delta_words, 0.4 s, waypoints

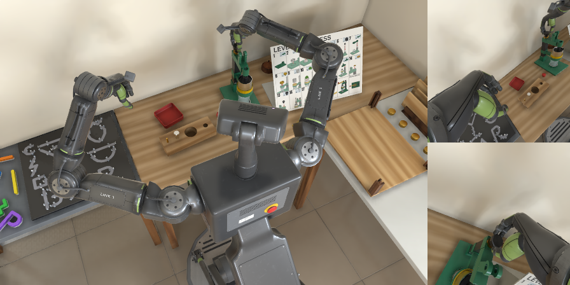R 66 1028 1165, -1 100 1, -21 -2 98, 26, tips 12 25 124, 24 64 126, 6 67 125, -10 42 56, -22 41 51. L -294 897 775, 25 97 5, 15 1 -99, 35, tips 16 -21 125, 21 -72 125, 5 -72 125, -13 -72 122, -27 -75 109. Base. Camera 1309, -2 83 56, 100 3 0

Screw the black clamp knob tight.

R near 1 ccw 1 close 15t513537485i496480492m500483493r499501499l500500500 L right 0 tipaway 0 open 1t500500500i500499500m500500500r500500500l500500500 B500499500
